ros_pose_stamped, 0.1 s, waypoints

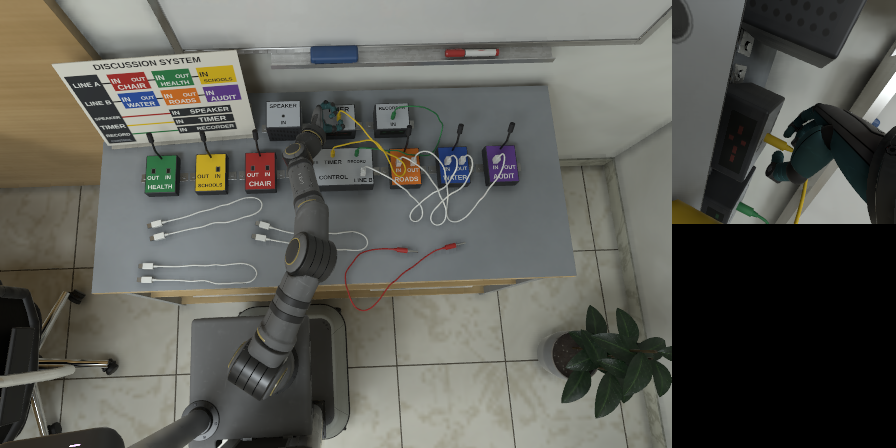R 703 -206 81, 32 -83 -45, 94 34 4, 14, tips 14 21 90, 14 58 91, 5 37 62. Base. Camera 117 -148 1280, 23 -3 -97, -4 -100 2
pose: {position: {x: 0.7034, y: -0.2065, z: 0.0814}, orientation: {x: 0.498, y: 0.690, z: -0.287, w: 0.440}}
gripper: {position: 0.0137}
thumb: {thumb_x: 0.0137, thumb_y: 0.0210, thumb_z: 0.0903}
index: {index_x: 0.0142, index_y: 0.0579, index_z: 0.0910}
middle: {middle_x: 0.0053, middle_y: 0.0368, middle_z: 0.0618}
base: {forward: 0.0000, left: 0.0000, turn_left: 0.000}

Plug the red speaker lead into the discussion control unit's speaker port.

pose: {position: {x: 0.6932, y: -0.1836, z: 0.0965}, orientation: {x: 0.497, y: 0.694, z: -0.289, w: 0.434}}
gripper: {position: 0.0141}
thumb: {thumb_x: 0.0139, thumb_y: 0.0208, thumb_z: 0.0898}
index: {index_x: 0.0140, index_y: 0.0578, index_z: 0.0909}
middle: {middle_x: 0.0047, middle_y: 0.0371, middle_z: 0.0620}
base: {forward: 0.0000, left: -0.0003, turn_left: 0.000}
